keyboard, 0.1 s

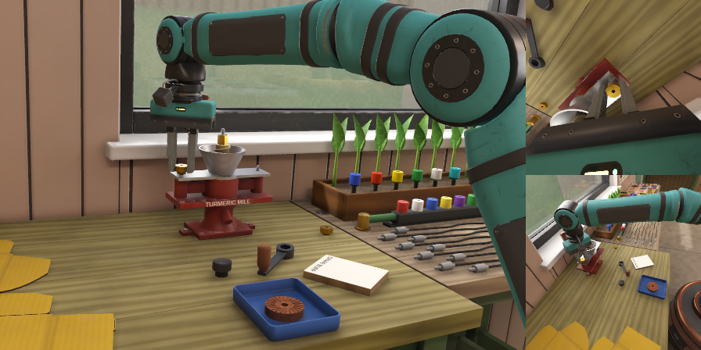R -134 237 1041, 0 100 0, -100 0 7, 23. Camera 372, 2 23 97, 100 -7 0

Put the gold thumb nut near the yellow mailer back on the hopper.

> e2 x23
